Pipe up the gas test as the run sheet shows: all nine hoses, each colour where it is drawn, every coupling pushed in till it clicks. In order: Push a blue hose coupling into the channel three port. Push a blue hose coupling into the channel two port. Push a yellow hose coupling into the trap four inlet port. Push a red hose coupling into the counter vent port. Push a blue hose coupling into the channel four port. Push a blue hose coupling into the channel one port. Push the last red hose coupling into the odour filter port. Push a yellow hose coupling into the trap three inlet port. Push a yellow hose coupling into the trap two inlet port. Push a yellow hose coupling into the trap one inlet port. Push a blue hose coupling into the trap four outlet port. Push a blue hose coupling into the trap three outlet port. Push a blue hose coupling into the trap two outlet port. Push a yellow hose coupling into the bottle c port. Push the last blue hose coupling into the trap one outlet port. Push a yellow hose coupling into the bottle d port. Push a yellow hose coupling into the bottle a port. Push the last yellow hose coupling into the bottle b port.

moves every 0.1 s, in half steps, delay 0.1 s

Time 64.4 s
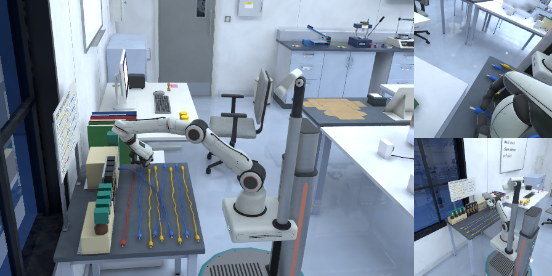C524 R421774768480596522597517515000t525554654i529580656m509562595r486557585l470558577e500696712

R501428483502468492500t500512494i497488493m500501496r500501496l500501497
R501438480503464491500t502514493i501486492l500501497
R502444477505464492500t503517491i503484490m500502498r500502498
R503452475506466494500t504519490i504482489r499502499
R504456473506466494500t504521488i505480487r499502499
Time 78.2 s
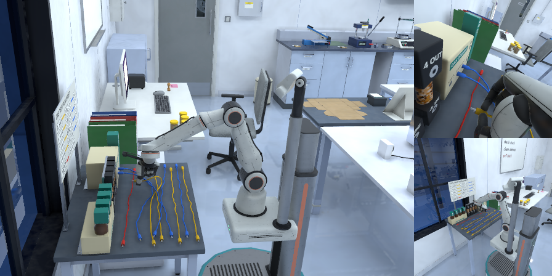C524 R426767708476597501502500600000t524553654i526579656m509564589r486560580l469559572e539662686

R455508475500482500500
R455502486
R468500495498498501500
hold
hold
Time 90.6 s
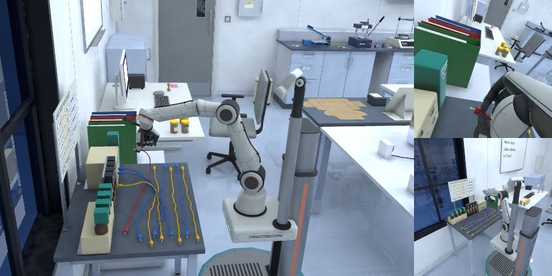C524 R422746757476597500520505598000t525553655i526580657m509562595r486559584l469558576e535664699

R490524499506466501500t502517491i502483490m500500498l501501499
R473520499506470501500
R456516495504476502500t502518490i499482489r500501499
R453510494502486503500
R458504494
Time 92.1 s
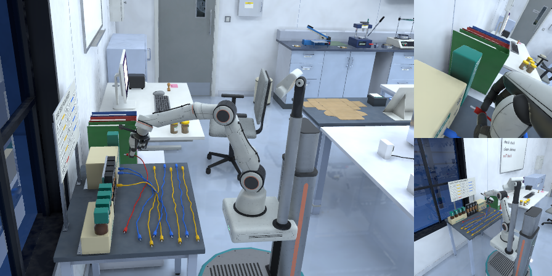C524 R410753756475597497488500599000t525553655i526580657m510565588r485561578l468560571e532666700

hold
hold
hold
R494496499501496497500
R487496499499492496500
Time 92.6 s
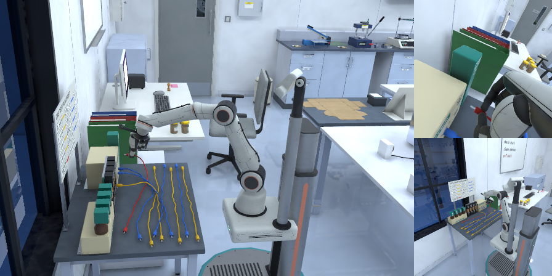C524 R410753756475597497488500599000t525553655i526580657m509565589r485561578l468560571e532666700

R482496498501490494500
R483496499501490494500
R482496498501492497500
R484498498
R486498497500498500500
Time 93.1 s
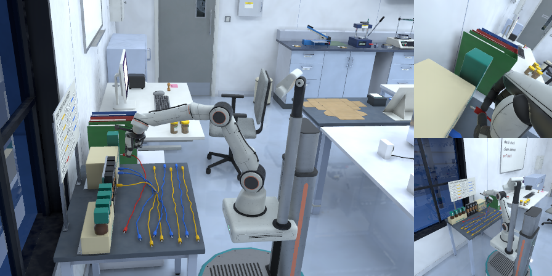C524 R405753755480598496480500598000t525553655i526580657m509565589r485561578l468560571e527668701

R486496497
R487498499
R489498498
R493496497t501512494i502489494r500500501l501500501
Rt502515492i503486492
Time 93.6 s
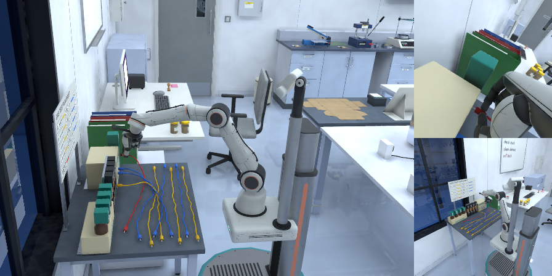C524 R401753755481598496480500598000t524553655i526580657m509565589r485561578l468560571e524670702

Rt503517491i503484491
Rt504519489i504482489
R496498498500502500500t504522487i505479487
R493498497500512500500t504523486i505478486
R488498496501520502500
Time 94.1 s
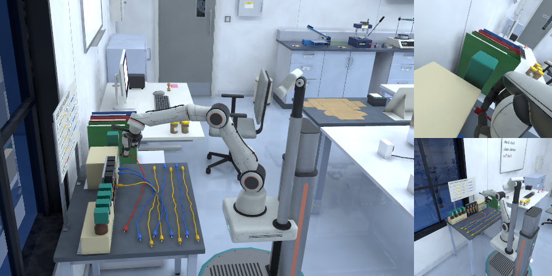C524 R401753755481598496482500598000t524554655i526580657m509565589r485561579l468560572e524670702

R485498495500524500500
R482498495500524500500
R480498494500516500500
R478498495
R481498496502502499500
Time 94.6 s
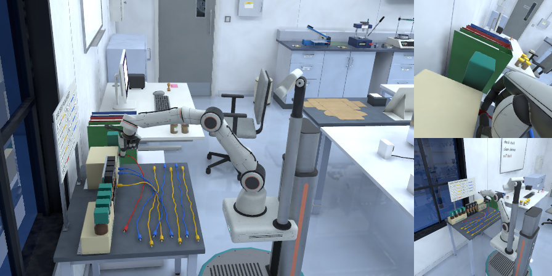C524 R398753754480598499500501600000t520554654i526580657m509565589r485561579l468560572e517675701

R481496496
hold
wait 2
R492496498t505511495i502488494
R497496499t501500500i500499500l500500501
R502496499t500499500i500501500l500500501
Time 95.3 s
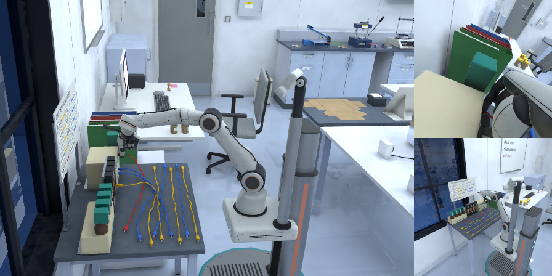C524 R397753754480598500501500600000t518555654i526581657m509565589r485561579l468560572e515676701

R504498499t500498500i500502500l501500500
R507496500t500497500i500502500l501500499
R510490501t500497500i500502500
R517474501500502500500t502496500i499504499m500498506r500497504l501497503
R525462503500506500500t505496501i500503499m500497510r501496505l500498504
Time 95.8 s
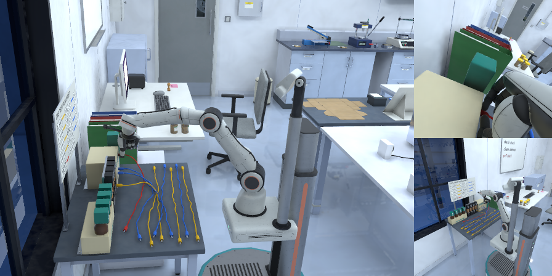C524 R398752754480598500500500600001t518552654i525584658m509565589r485561579l468560572e516675701

R538474504500516500500i500501499m499498511r500498509l501498508
R548496504500528500500t503499500m499500508r500499506l501499505
R552512502500534500500t502500500m500500503l501500502
R550516503500536500500m500500503r500500503l501500502
R551518505500538500500t501500500m500500503r500500503
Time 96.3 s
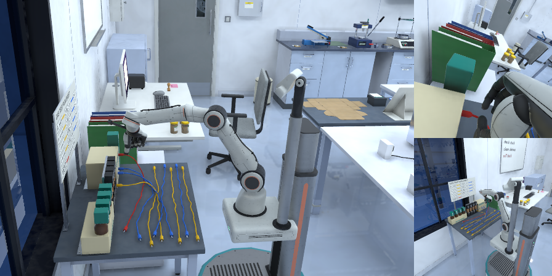C524 R407748755479598503516500599005t523548654i525586657m509562602r486557589l469556580e521672699

R551520505499538498500r500500503l500500502
R551520505501538497500r500500503l500500502
R550520503501536497500l500500502
R550520503502536499500
R551520505502538499500l501499501
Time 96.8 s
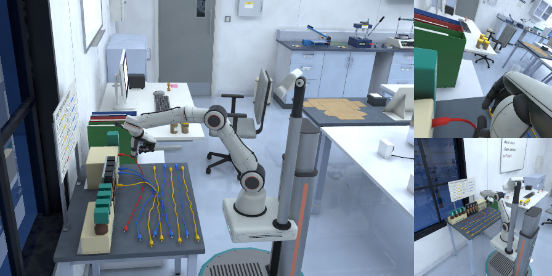C524 R421753757481598511551500586005t524548655i525586657m509561605r486557594l469556583e521672699

R551520505499538498500
R549520506499538498500
R549520506502538499500
R551520505502538499500
R551518505499536498500
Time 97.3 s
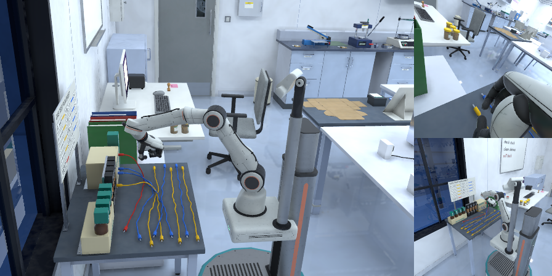C524 R435759759485597518578500563005t524548655i525586657m509561605r486557594l470555584e520673701

R549518506499536498500
R549520506502538499500
R551520505502538499500
R548518504499536498500
R544516505499532498500
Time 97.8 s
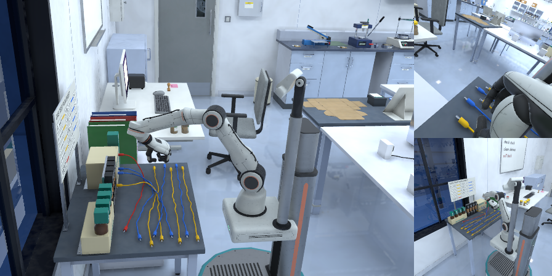C524 R448764760492597523595500533005t524548655i525586657m509561605r486557594l470555584e520673704

R534512504499526498500
R525508503500518500500
R514504500500510500500
hold
hold
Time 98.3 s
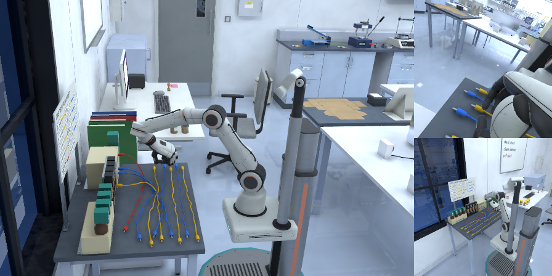C524 R456767761497597524599500512005t524548655i525586657m509561605r486557594l470555584e520674706

R500510519
R498522537
R497532547
R497534547500500500500
R500532533
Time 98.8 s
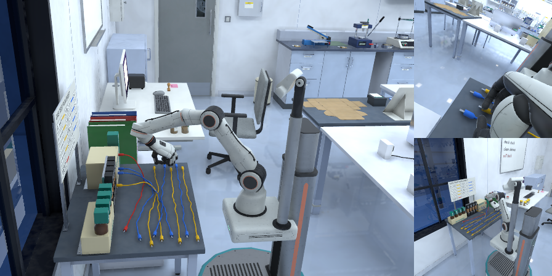C524 R456771766497597524599500512005t524548655i525586657m509561605r486557594l470555584e517677710

R504526514
R507522503
R509518499
hold
hold
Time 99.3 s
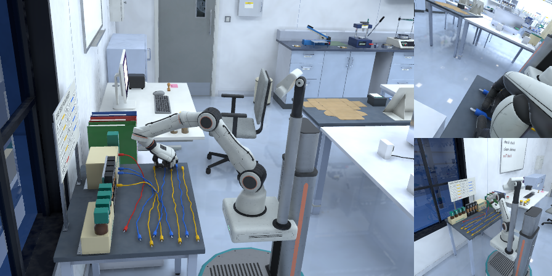C524 R457780772498597524599500512005t524548655i525586657m509561605r486557594l470555584e515679712

hold
Rt500502500i500497500
Rt500504500i500495500
hold
Rt500503500i501495500
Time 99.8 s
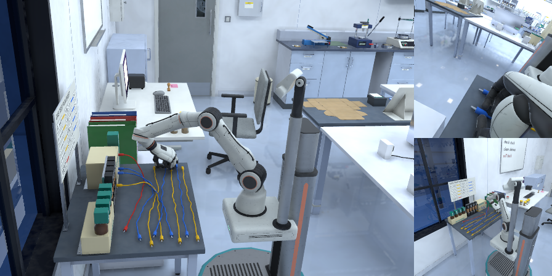C524 R457780772497597524599500512001t524550654i525584657m509561605r486557594l470555584e515679712

Rt501502499i501496498r500500499
Rt501511494i502488493m500500497r500500496l500501497
Rt503519489i504482488m500500495l501500496
Rt503521489i504481488r500500496l501501496
R503496501t503521490i500480489m500500495r500500496l501501496
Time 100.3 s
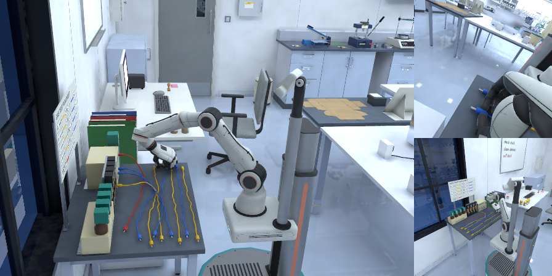C524 R457780772497597524599500512000t524553653i530580655m509562602r486557591l470556582e515679712

R503478501t504519490i497483491m500500496r500500496
R504458499500496500500t504515493i500486493m500500496r500501496l500501497
R512442497501486502500t504511495i499490495m500500496r500501496l500501497
R522436493499474503500t504510495i500491495m500500496r500501496l500501497
R526436493499468506500t504511495i502490495m500500496r500501496l500501497
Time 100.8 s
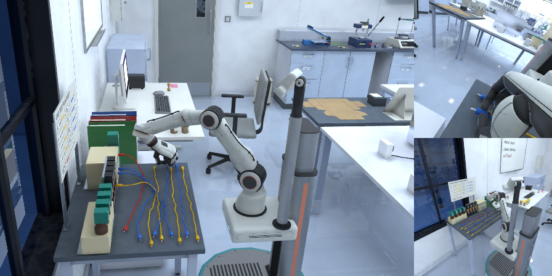C524 R458772772496597524599500517000t523553654i526580656m509562595r486558585l470558576e519675710

R527438494499464506500t503514493i502487493m500501497l500501497
R524444494498464504500t503516492i503485492m500502498r499502498l500501498
R519448492498464504500t503518490i503483490m500502498
R513456494499464503500t504520489i504481489r499502499
R507460493498466504500t504521489i504480488r500502499
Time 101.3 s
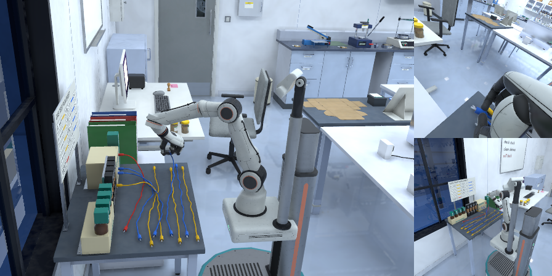C524 R463758771485597519589505545000t525553654i526580656m509563590r486559580l469559572e539663702

R499470491498466504500t504522488i504479488
R491476489498464504500
R481486489497464502500
R474494489495464503500
R466502489495464503500
